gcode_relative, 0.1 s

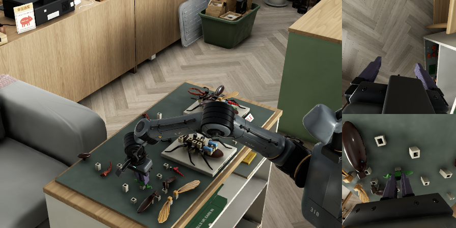R 413 -620 895, -24 -12 -96, 40 -91 1, 16. L 462 -37 707, 0 0 -100, 0 -100 0, 94. Base. Camera 1135 634 2110, -47 -70 -54, -84 55 2

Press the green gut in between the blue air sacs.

T1 G91 G1 X0.0 Y0.0 Z0.0 A0.0 B0.0 C0.0 S0.4
